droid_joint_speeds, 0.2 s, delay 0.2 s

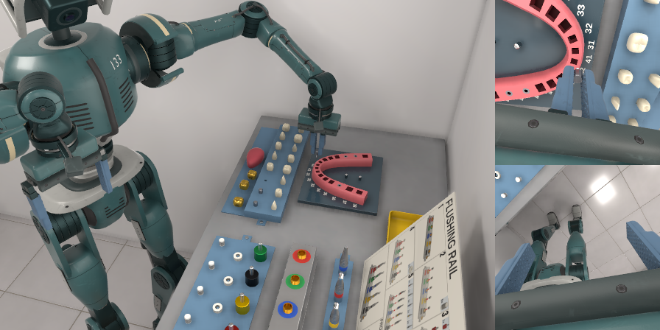R joints 126 54 -100 118 -62 98 -117, 358 -212 371, 0 0 -100, 0 -100 0, 110. L joints 93 84 -113 96 89 -70 121, 383 496 98, 0 0 -100, -94 -33 0, 11. Torso joints 498. Base. Camera 997 -460 923, -54 58 -62, 74 67 -3

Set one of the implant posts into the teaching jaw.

[-0.01, 0.00, 0.00, 0.00, -0.01, -0.01, 0.00, 0.00, -0.09, -0.39, -0.05, -1.02, 0.43, 0.07, 1.15, 1.00, 0.003, 0.000, 0.000, 0.00]
